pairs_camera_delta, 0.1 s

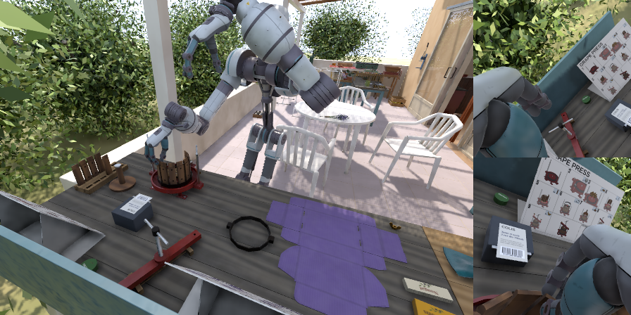R -386 13 1068, -8 89 45, -74 25 -62, 6, tips 21 45 153, 30 72 154, 5 71 154. L -114 -305 751, -4 87 49, 67 -35 66, 119, tips 21 14 152, 30 -130 154, 6 -130 154. Base. Camera 743, 4 -87 -49

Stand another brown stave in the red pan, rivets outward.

R: position x=+0 y=-3 z=-1 grip=+1 thumb thumb_x=+0 thumb_y=-1 thumb_z=+0 index index_x=+0 index_y=+1 index_z=+0 middle middle_x=+0 middle_y=+1 middle_z=+0 | L: position x=+0 y=+0 z=+0 | base forward=+0 left=+0 turn_left=+0.0
